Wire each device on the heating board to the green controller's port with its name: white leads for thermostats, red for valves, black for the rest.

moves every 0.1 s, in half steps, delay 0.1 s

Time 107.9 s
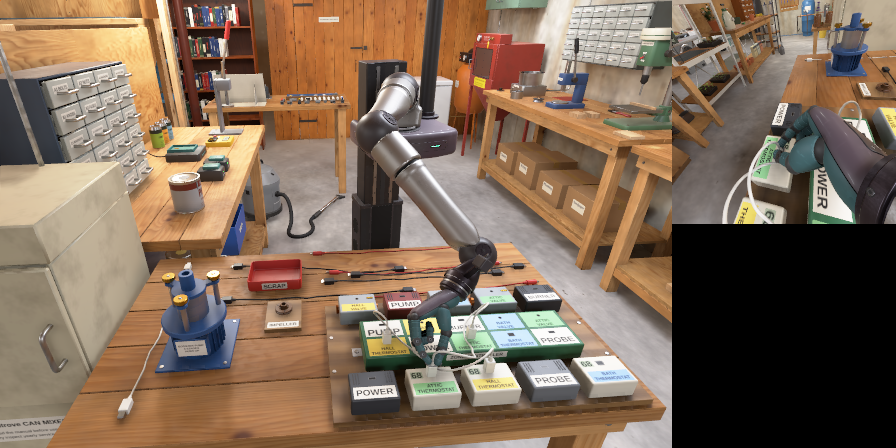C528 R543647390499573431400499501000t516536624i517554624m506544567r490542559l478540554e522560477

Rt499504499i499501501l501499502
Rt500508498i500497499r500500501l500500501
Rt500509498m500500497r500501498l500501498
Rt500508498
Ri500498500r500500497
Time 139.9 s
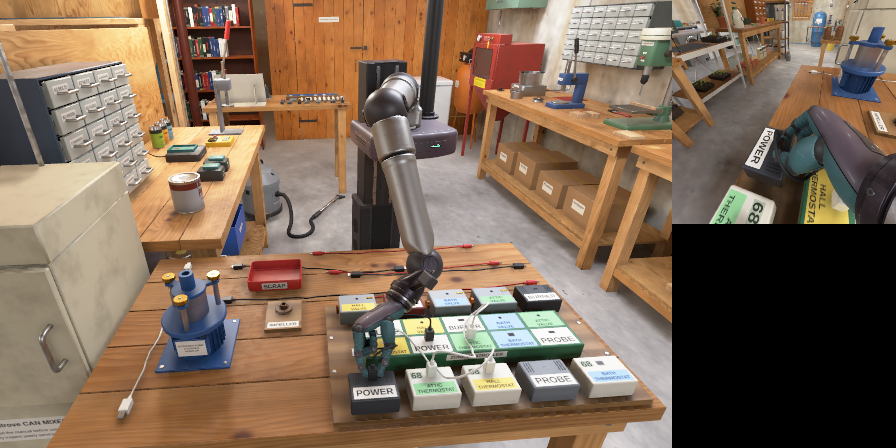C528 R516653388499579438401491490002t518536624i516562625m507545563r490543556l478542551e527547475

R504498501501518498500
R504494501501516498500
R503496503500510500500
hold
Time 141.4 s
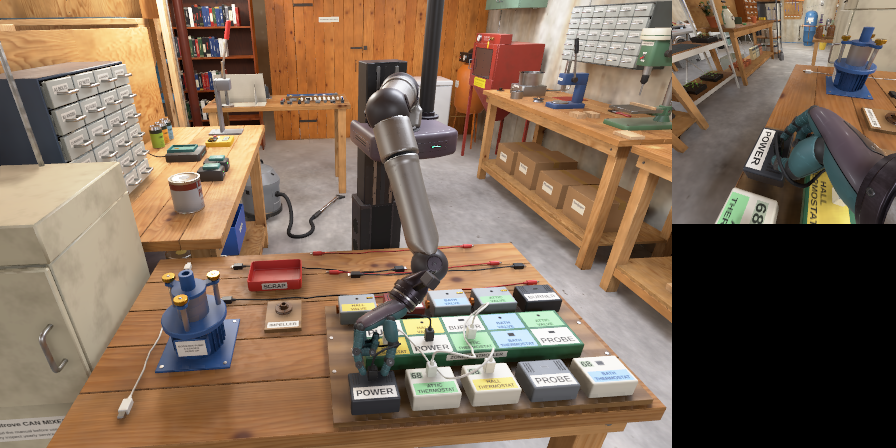C528 R516652388495579439400492498016t515525624i515568625m506544573r490541563l479539559e528547475

Rr500500502
R501494503
R501482513
R503462525
R503436542
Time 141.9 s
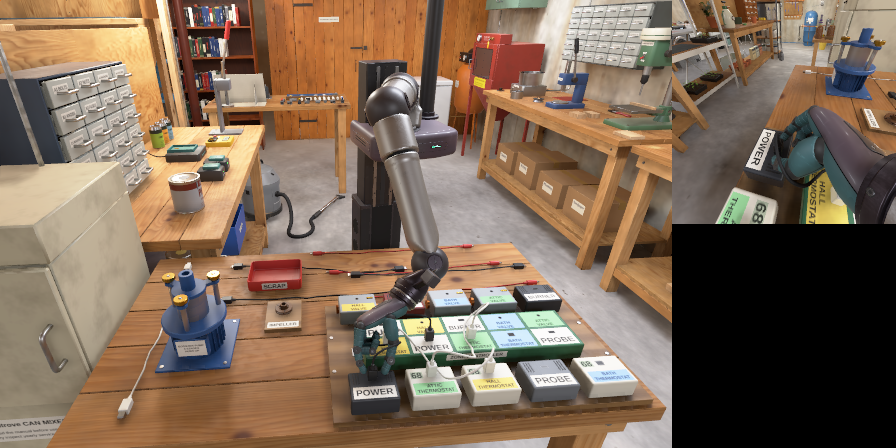C528 R516651389495579439400492498014t515526625i515568625m506543574r490540566l479539560e528546475

R501410552
R499388556
R499372558
R497362555
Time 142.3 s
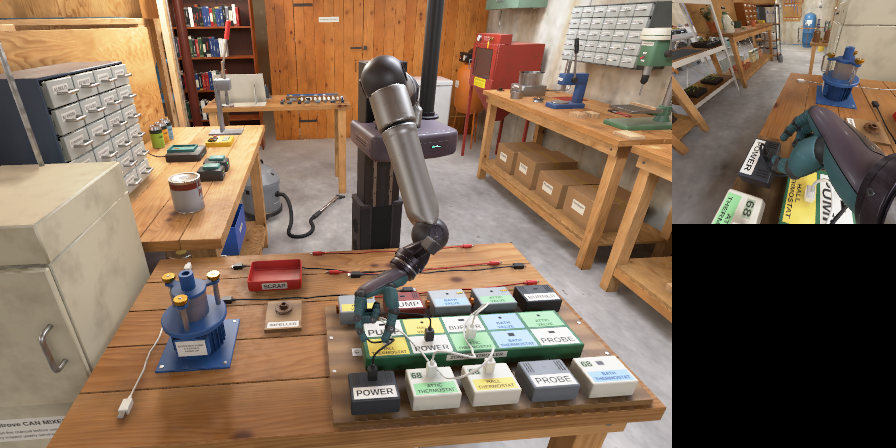C528 R516636397494579438400491498014t515526625i515568625m506543574r490540566l479539560e525531478

R496360554e481374559
R496358554e483378569
R496360552
R496368548
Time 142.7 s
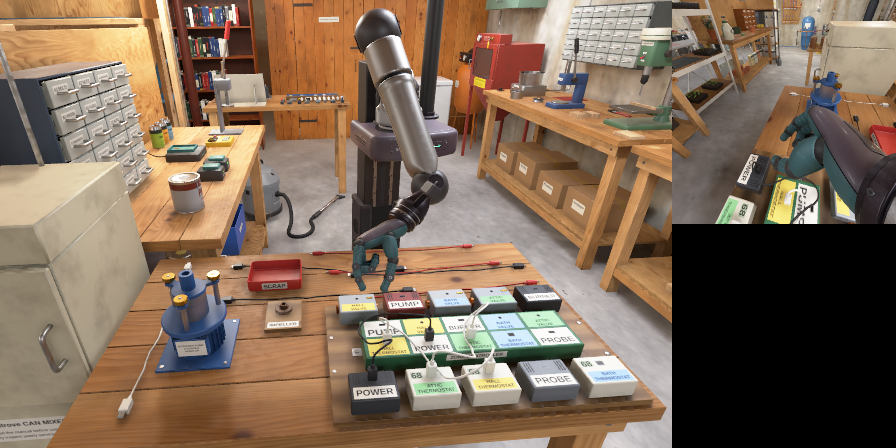C528 R516612406494579438400491498014t515526625i515568625m506543574r490540566l479539560e522509487

R496382543
R499402536
R496418531
R499438523
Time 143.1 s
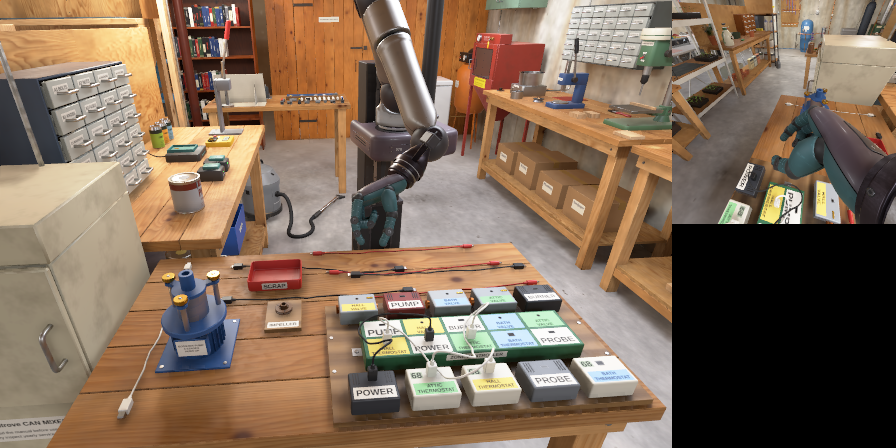C528 R515592413494579438400491498014t515526625i515568625m506543574r490540566l479539560e522492500

R498456516
R498476510
hold
hold
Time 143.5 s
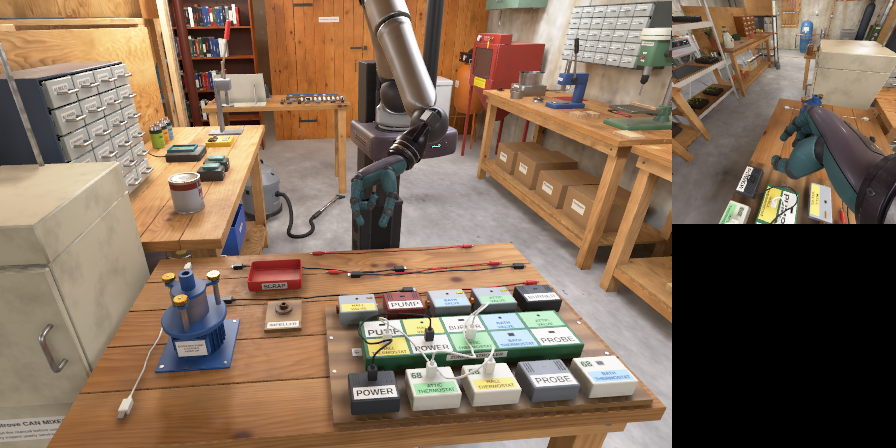C528 R515585416494579439400491498014t515526625i515568625m506543574r490540566l479539560e523486507

hold
B498504495
B492513483
R502496505 B485523471
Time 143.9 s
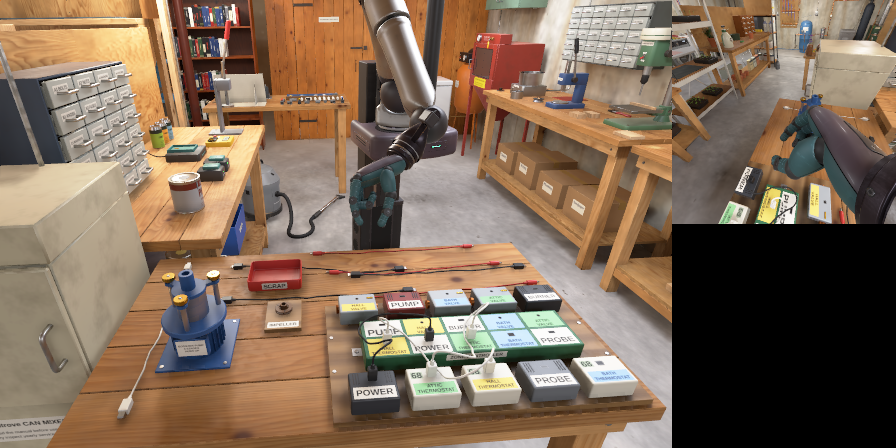C528 R514586416494579439400492499014t515526625i515568625m506543574r490540566l479539560e523485507

R505494509 B483526468
B488519477
hold
hold
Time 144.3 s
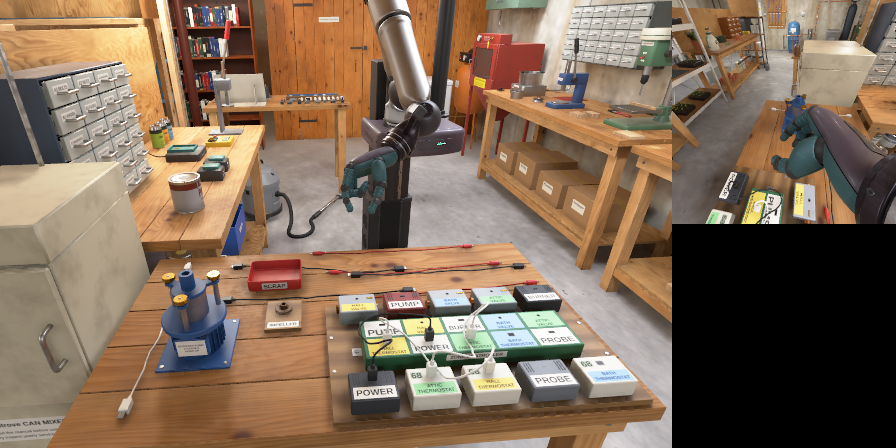C528 R511584429489578439401491507014t515526625i515568625m506543574r490540566l479539560e525485517

hold
hold
hold
hold
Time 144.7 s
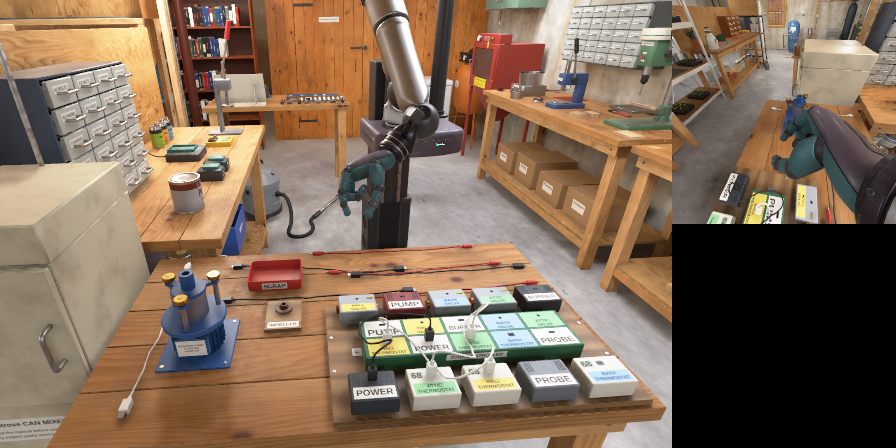C528 R510585426489579439401491507014t515526625i515568625m506543574r490540566l479539560e525485516

hold
hold
R499500502
R499506502e500508500
